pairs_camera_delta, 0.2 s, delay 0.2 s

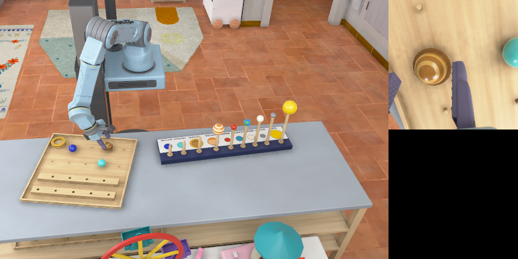R -383 69 1655, 37 72 58, -5 64 -76, 61. Camera 1199, 5 -76 -65

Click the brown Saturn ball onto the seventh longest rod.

position x=+3 y=+18 z=+22 rotation rx=-0.1 ry=+0.0 rz=+0.1
